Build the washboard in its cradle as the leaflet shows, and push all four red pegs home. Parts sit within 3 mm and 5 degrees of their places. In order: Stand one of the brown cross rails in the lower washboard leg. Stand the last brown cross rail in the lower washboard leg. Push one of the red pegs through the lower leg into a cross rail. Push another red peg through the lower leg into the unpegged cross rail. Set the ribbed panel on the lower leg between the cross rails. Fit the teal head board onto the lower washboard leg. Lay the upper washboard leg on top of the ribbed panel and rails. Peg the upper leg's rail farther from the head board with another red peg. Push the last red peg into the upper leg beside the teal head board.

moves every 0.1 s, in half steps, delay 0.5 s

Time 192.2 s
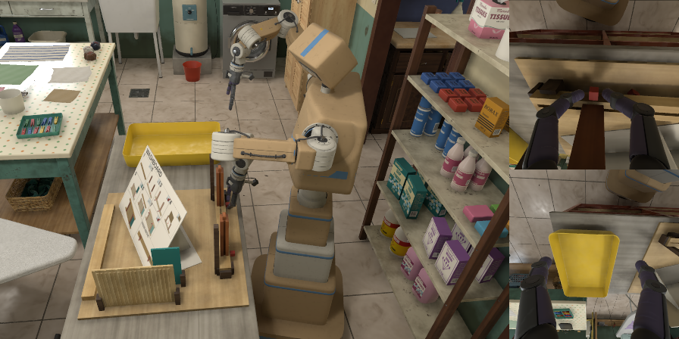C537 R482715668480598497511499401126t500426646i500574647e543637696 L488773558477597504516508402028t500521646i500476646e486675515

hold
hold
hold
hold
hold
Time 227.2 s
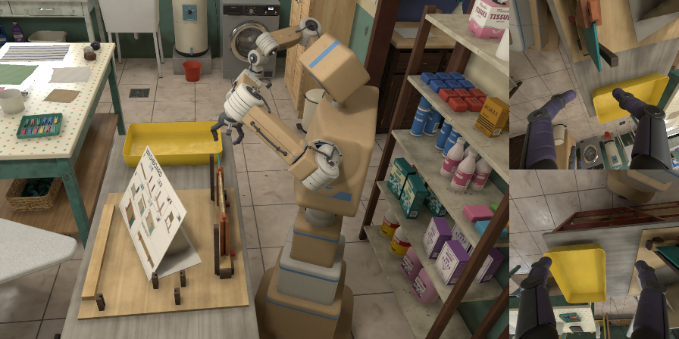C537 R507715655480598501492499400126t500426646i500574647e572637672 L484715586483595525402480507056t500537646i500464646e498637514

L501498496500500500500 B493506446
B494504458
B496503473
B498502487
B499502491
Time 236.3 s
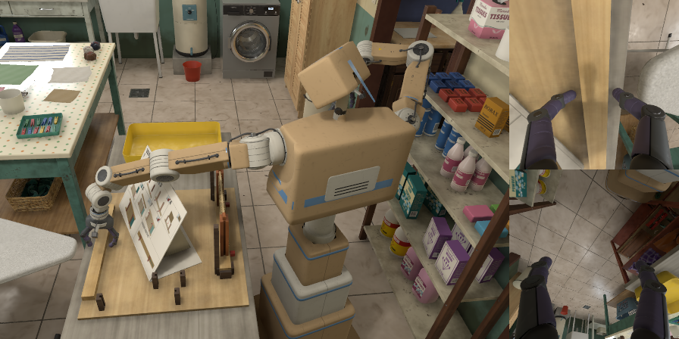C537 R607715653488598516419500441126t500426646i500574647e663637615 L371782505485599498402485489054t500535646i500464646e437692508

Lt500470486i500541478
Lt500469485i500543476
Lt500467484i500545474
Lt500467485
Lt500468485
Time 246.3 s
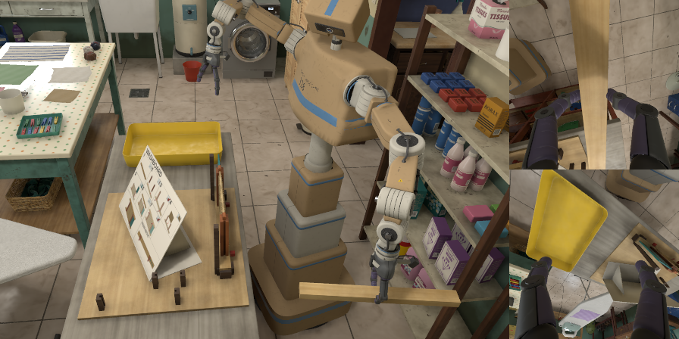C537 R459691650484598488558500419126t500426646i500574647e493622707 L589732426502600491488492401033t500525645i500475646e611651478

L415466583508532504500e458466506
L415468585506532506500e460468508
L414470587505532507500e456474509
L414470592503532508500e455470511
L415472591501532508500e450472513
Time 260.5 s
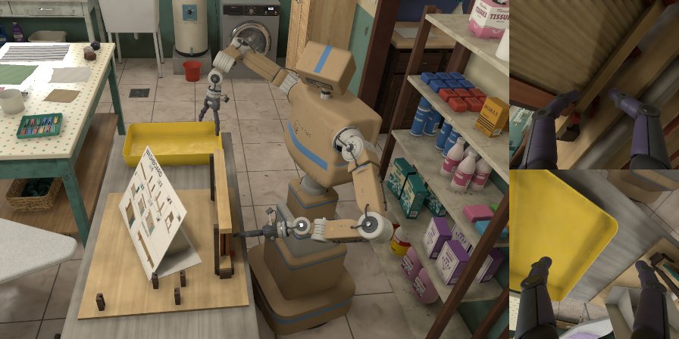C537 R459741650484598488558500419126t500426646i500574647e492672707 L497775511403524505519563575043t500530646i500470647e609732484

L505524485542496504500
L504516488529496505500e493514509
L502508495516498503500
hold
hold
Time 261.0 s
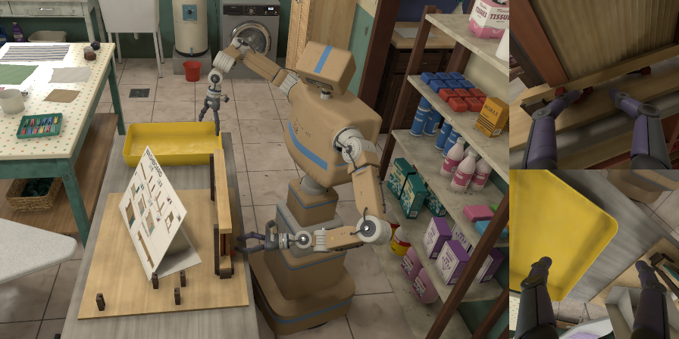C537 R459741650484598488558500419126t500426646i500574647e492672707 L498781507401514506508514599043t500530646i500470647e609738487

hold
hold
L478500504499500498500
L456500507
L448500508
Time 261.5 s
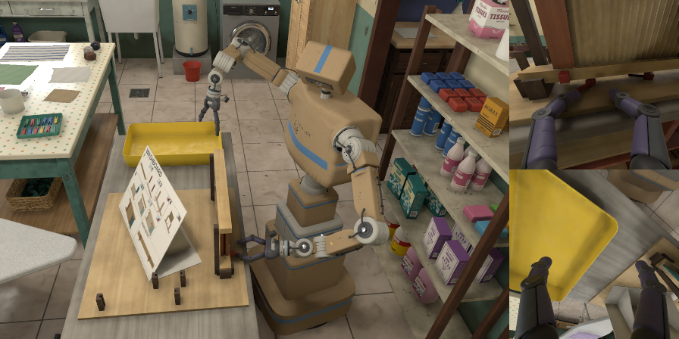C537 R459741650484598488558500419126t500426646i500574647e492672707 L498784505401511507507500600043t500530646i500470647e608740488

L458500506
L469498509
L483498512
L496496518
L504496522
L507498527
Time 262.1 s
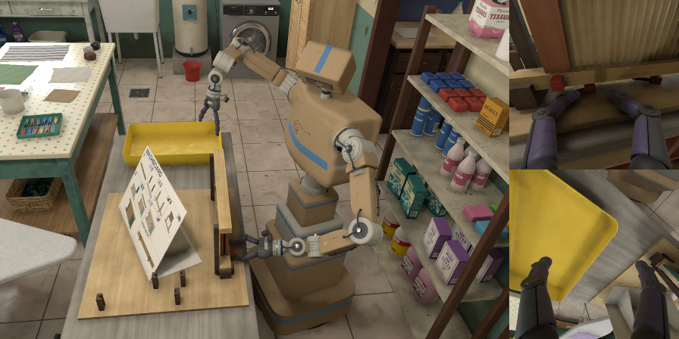C537 R459741650484598488558500419126t500426646i500574647e492672707 L490785506401512507507500600043t500530646i500470647e602743490

L507498527
L507498527
L509496526
L509496525
L507496527
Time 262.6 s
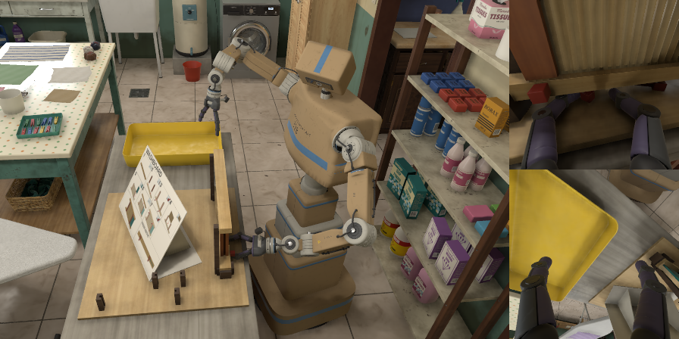C537 R459741650484598488558500419126t500426646i500574647e492672707 L487785510401512507507500600043t500530646i500470647e600745492

L507498525
L507498527
L509498525
L511496524e496504501
L525494512
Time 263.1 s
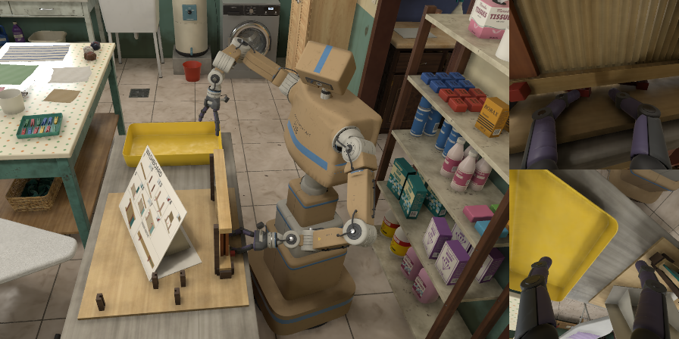C537 R459741650484598488558500419126t500426646i500574647e492672707 L488785517401512507507500600043t500530646i500470647e601747493

L542494498
L553494494
L553494494
L547494494
L537494496
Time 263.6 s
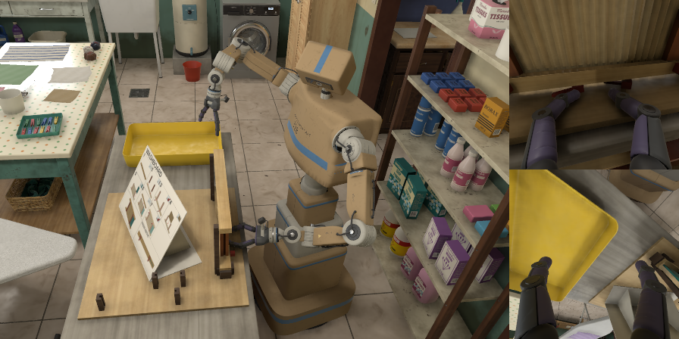C537 R459741650484598488558500419126t500426646i500574647e492672707 L490785523401512507507500600043t500530646i500470647e602748494

L520496497
hold
hold
L503496501
L503496501
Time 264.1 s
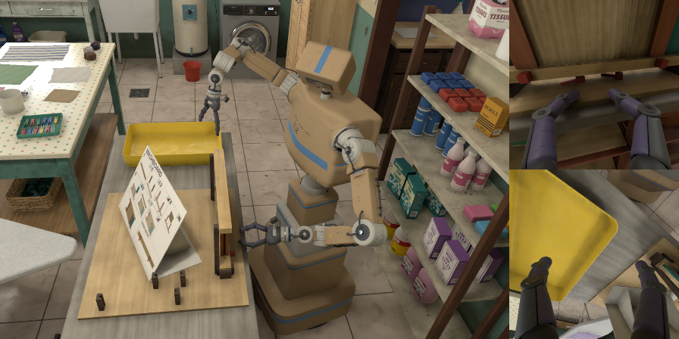C537 R459741650484598488558500419126t500426646i500574647e492672707 L503784521401512507507500600043t500530646i500470647e611744491

L498498501500496500500
L480498492501486502500
L461500484499472503500
L451500481499466503500
L449500482499466503500e453550546
L454498484501474502500e454536537
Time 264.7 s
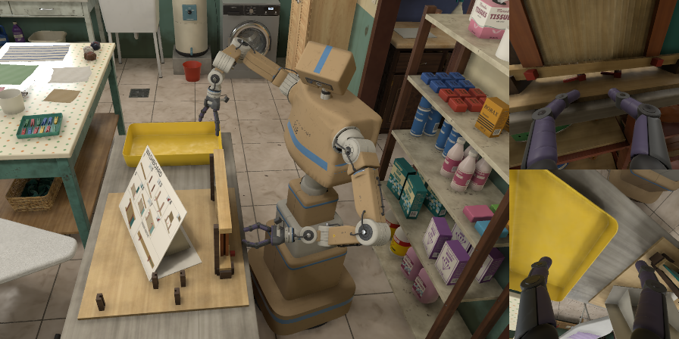C537 R459741650484598488558500419126t500426646i500574647e492672707 L504784521401512507507500600043t500530646i500470647e611744491

L463498490501486502500e464520523
L468498492
L471500495
L473498495
L475498494
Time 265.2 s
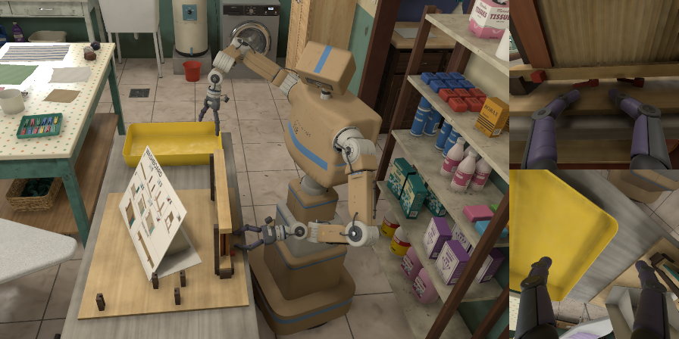C537 R459741650484598488558500419126t500426646i500574647e492672707 L493784516402510483482500598043t500530646i500470647e601755501

L485498486
L498498482
L505496479
L505496479
L505498477
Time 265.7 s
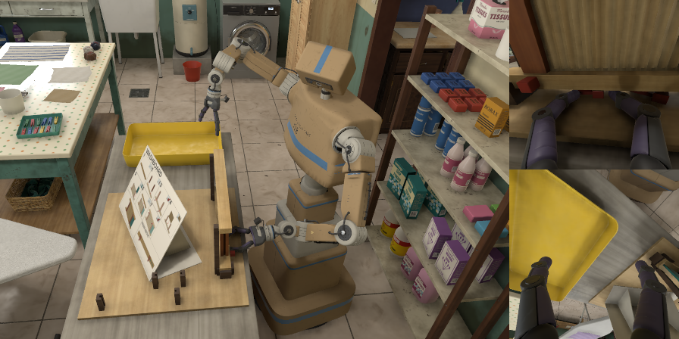C537 R459741650484598488558500419126t500426646i500574647e492672707 L484785514403509479479500598043t500530646i500470647e595757503

R503498501 L505498479
L511496483
L517496488
L519498489
L519498489
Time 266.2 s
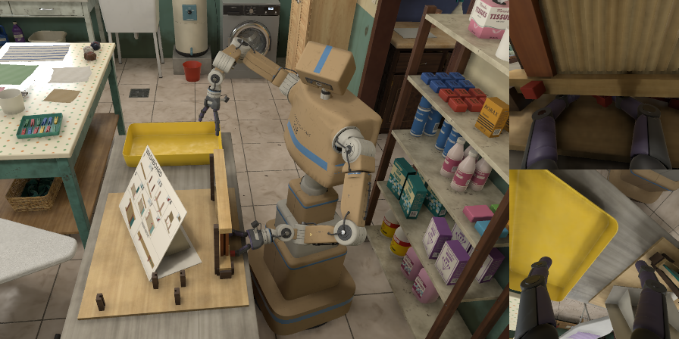C537 R459741650484598488558500419126t500426646i500574647e492672707 L483785508403509479479500598043t500530646i500470647e596755501

L518496491
L520496491
L519498489
L520498491
L529496498e512490492
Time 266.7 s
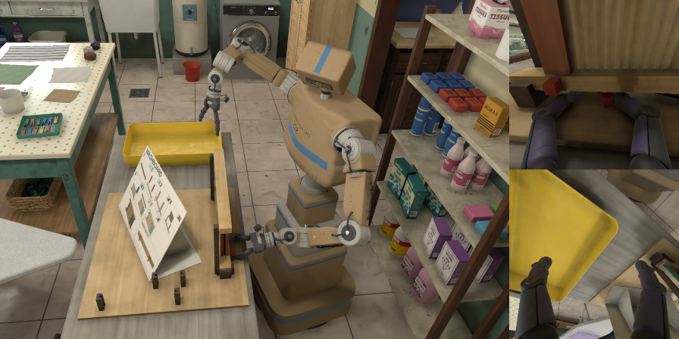C537 R459741650484598488558500419126t500426646i500574647e492672707 L487785504403509479479500598043t500530646i500470647e600753498

L538494506t500494500i500505500
L540492511499504498500
L539494516501510496500t500494500i500505500
L538492516500514494500t500496499i500504499
L533492516500516494500t500490497i500514496
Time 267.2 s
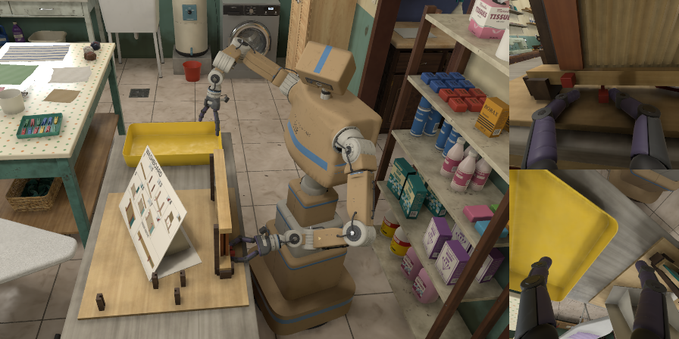C537 R459741650484598488558500419126t500426646i500574647e492672707 L492785502403509479479500598043t500530646i500470647e604751496

L520494510501510496500t500499500i500502500
Lt500502501
L501498502t500505501
hold
Lt500501500
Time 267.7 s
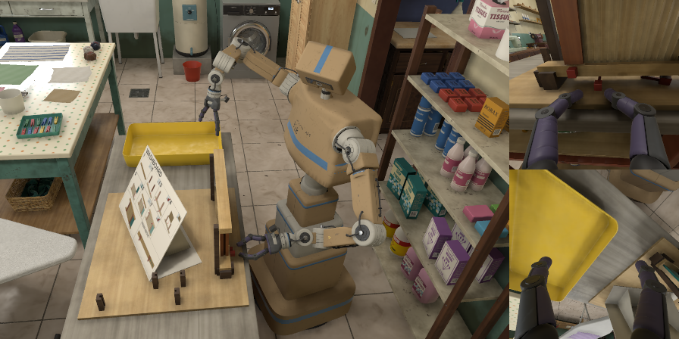C537 R459741650484598488558500419126t500426646i500574647e492672707 L502784505402513486486500599029t500522646i500477646e611744491

hold
hold
L501496502
hold
hold
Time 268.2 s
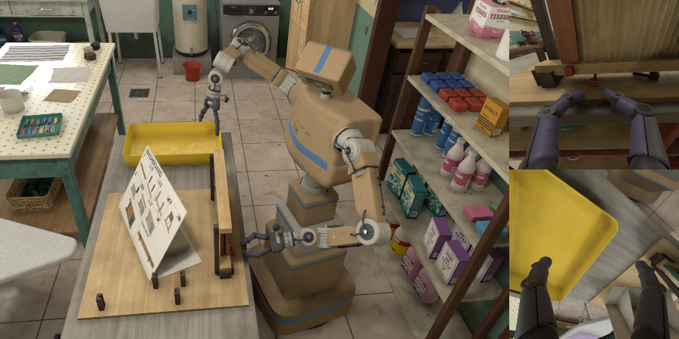C537 R459741650484598488558500419126t500426646i500574647e492672707 L503783506402514489489500599029t500523646i500478646e612743491

hold
L511496496500510500500
L518496491500518500500
L514498493500514500500
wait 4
L481498500
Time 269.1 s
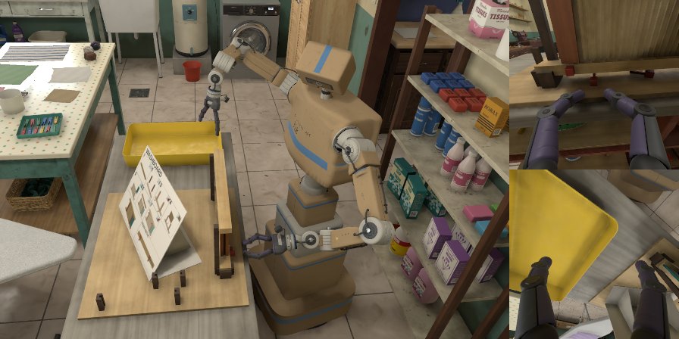C537 R459741650484598488558500419126t500426646i500574647e492672707 L505783505401515497497500600029t500523646i500478646e613739488

L460500501
L451500500
L454500501
L462500501
L473500501
L485498501
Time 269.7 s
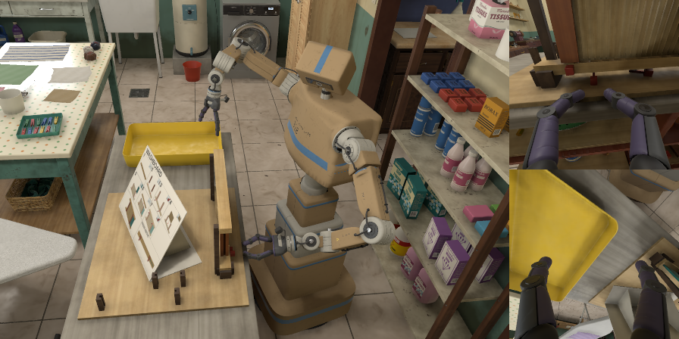C537 R459741650484598488558500419126t500426646i500574647e492672707 L502784505401514497497500600029t500523646i500478646e611741489

hold
hold
Lt500495500i500505500
hold
Lt500495500i500505500
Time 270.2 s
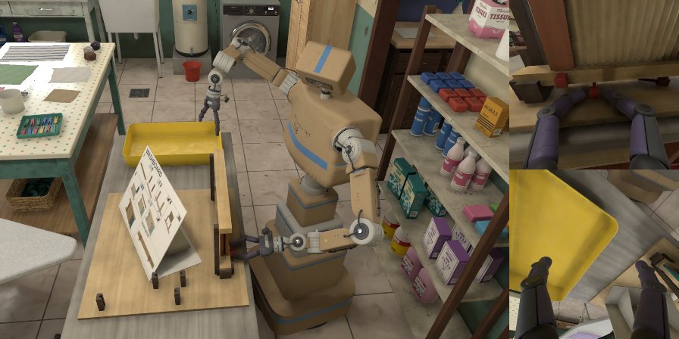C537 R459741650484598488558500419126t500426646i500574647e492672707 L492785505401514497497500600029t500523646i500478646e605744491

Lt500495500i500505500
Lt500495500i500505500
Lt500495500i500505500
Lt500498500i500502500
Lt500489495i500517492
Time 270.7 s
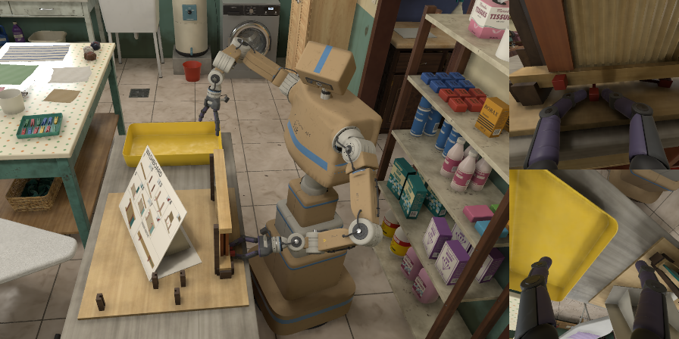C537 R459741650484598488558500419126t500426646i500574647e492672707 L492785505401515497497500600020t500519646i500482647e605744491

Lt500478488i500533480
Lt500470481i500543469
Li500542471
hold
Lt500472483i500542471
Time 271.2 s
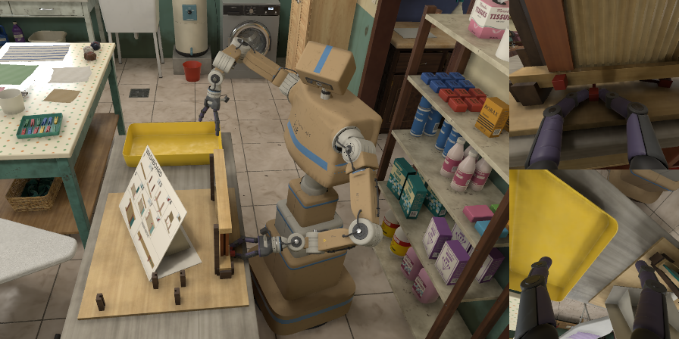C537 R459741650484598488558500419126t500426646i500574647e492672707 L492785505401515497497500600011t500514646i500486647e605744491

hold
hold
L515498501
L530496502e512488492
L539496501
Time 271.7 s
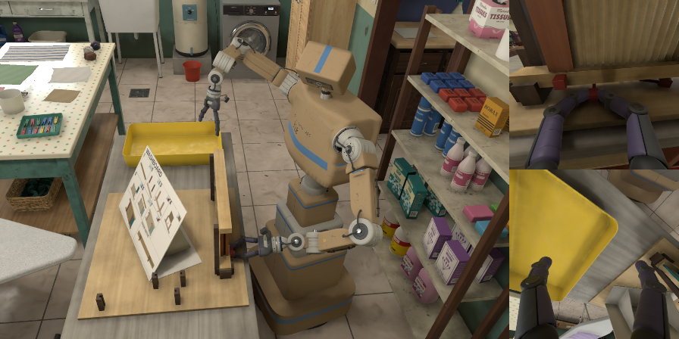C537 R459741650484598488558500419126t500426646i500574647e492672707 L492785505401515497497500600008t500512645i500487646e605744491

L538496499
L539494501
L537490502
L532474501
L526458501
L520452502
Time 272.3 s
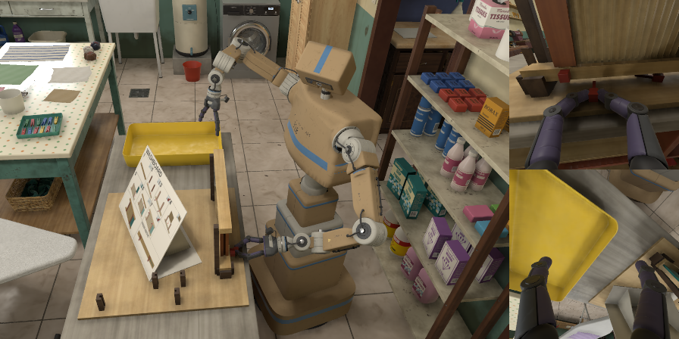C537 R459741650484598488558500419126t500426646i500574647e492672707 L499784505401515497497500600008t500512645i500487646e609741489

L513460502
L507476502
hold
hold
hold
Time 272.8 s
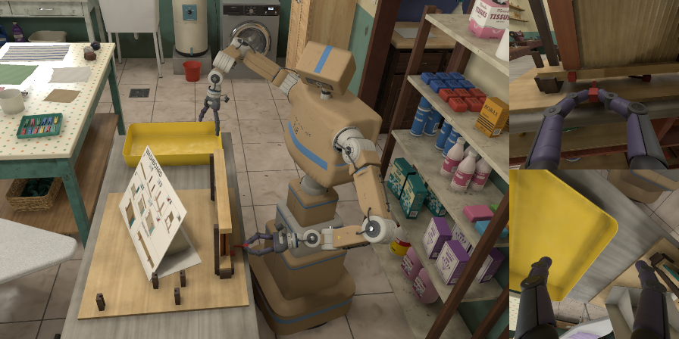C537 R459741650484598488558500419126t500426646i500574647e492672707 L506777505401515497497500600008t500512645i500487646e615735486

R503494501 L503492501
R503482501e499486498 L503482501e508490504
R503466501e499468498 L501466502e514480510
R503452501e501454497 L501450502e517470511
R503446503e501454496 L503444501e518466509
R501446504e501456496 L503446501e515464507
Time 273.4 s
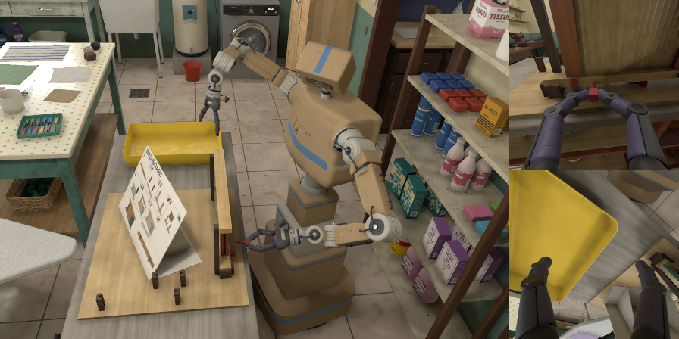C537 R459741650484598488558500419126t500426646i500574647e492672707 L507775505401515497497500600008t500512645i500487646e616733485

R501450502e501454496 L501450502e511464507
R503456501e499458496 L501456502e509468507
R503454501e499456496 L503454501e512468509
R503454501e499456496 L503454501e512470511
R503460501e499460496 L503460503e512476515
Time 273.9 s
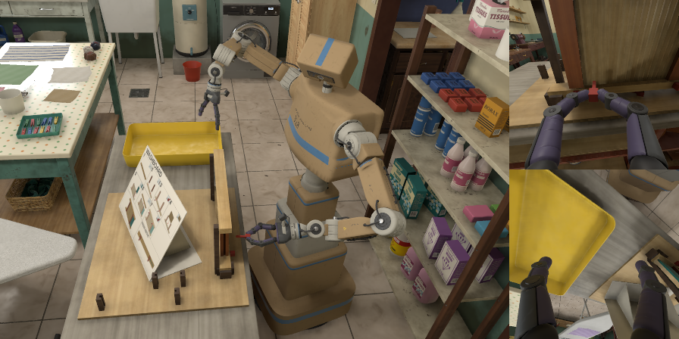C537 R459730650484598488558500419126t500426646i500574647e492661707 L507764505401515497497500600008t500512645i500487646e621724488

R503472501e497466499 L503470501e513484519
R501486502 Le510498518
hold
hold
hold
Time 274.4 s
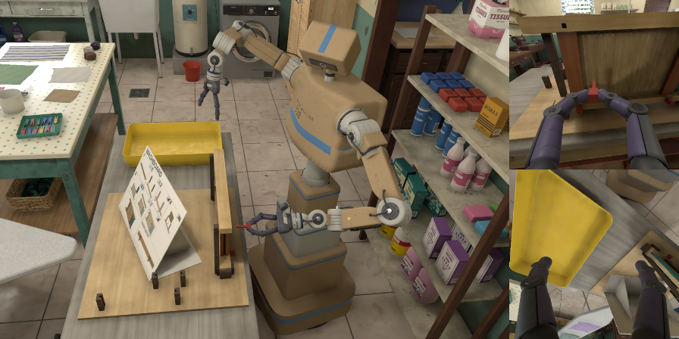C537 R459718650484598488558500419126t500426646i500574647e493650706 L507752505401515497497500600008t500512645i500487646e624716490

hold
L501468496499492503500
L497440486498484505500
L495424474498484501500
L493420467501486496500
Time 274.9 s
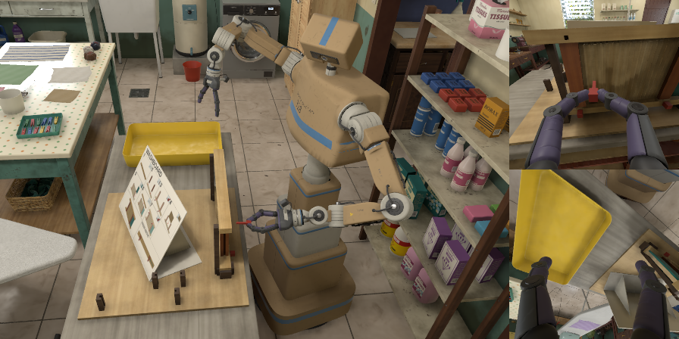C537 R459716650484598488558500419126t500426646i500574647e492647706 L507750505401515497497500600008t500512645i500487646e625716493

L493432468500490494500
L495448474500494494500
L497472486
L501488497499498498500
hold
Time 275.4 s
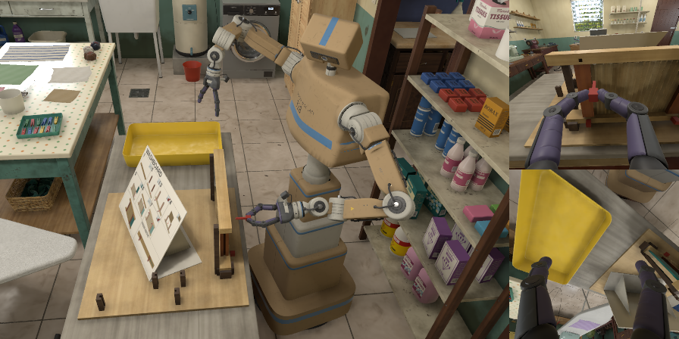C537 R459716650484598488558500419126t500426646i500574647e492647706 L506736500402515487487501599008t500512645i500487646e625710489

hold
hold
hold
L494498500503502497500
L489496498504502492500
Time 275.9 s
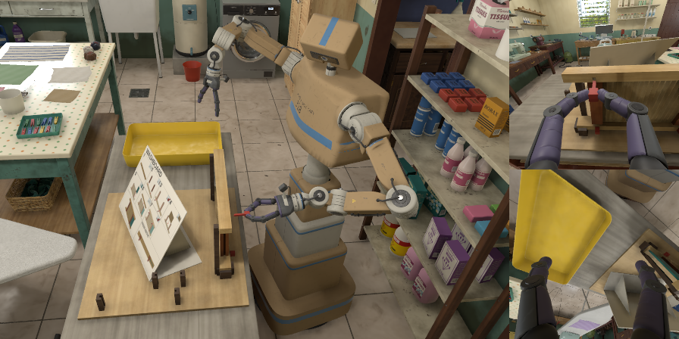C537 R459716650484598488558500419126t500426646i500574647e492647706 L505730496403518484484501599008t500512645i500487646e624704486

L486494496
L487496500501500497500
L487498500
L487496500
L484496502
L482498502
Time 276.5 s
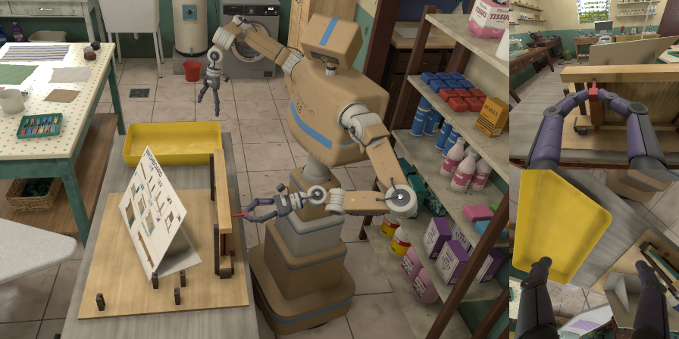C537 R459716650484598488558500419126t500426646i500574647e492647706 L503730495404521485484500599008t500512645i500487646e623703485

L481496500t500473484i500543470
L481496500
L481496500
L483498500
L490498501
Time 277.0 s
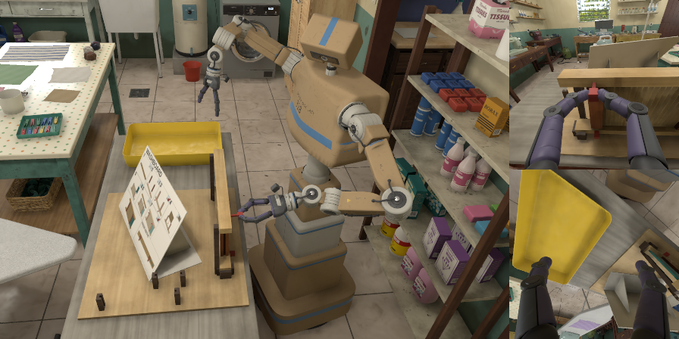C537 R459716650484598488558500419126t500426646i500574647e492647706 L498730495404522485484500599008t500512645i500487646e619707486

L496496501
hold
hold
Lt500479489i500534480
Lt500493497i500513495
